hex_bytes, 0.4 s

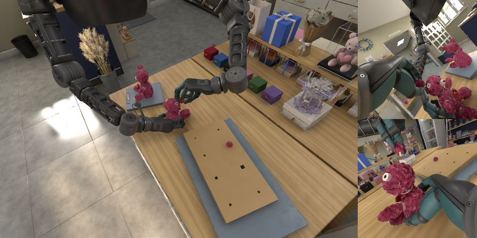R -86 692 565, 38 58 72, 89 0 -46, 75, tips 17 1 124, 25 89 126, 6 92 125, -10 43 55. L -36 549 545, -60 79 -5, 79 59 -13, 19, tips 15 -29 124, 24 -64 125, 6 -62 125, -10 -43 56. Base. Camera 729, -7 78 63, 100 9 0

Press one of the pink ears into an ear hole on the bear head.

8008008008008008006138008008008008008007FD7F67EE80080080080180181180A7FE7FCF3F800800800800800800800800800800800800800800800
